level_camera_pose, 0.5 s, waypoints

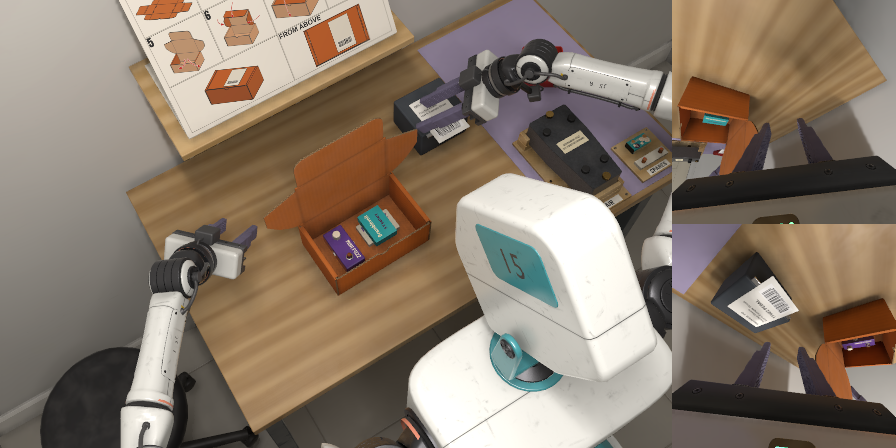R 98 1193 855, -69 71 12, -17 0 -99, 50. L -265 1194 612, 20 71 68, -96 0 27, 50. Base. Camera 1341, -6 89 46, 100 7 0
R525798464431571512483500401050 L434798403520571568404500527050 B500500500

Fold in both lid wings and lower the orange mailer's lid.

R524798463 L434798406519571568404500527050
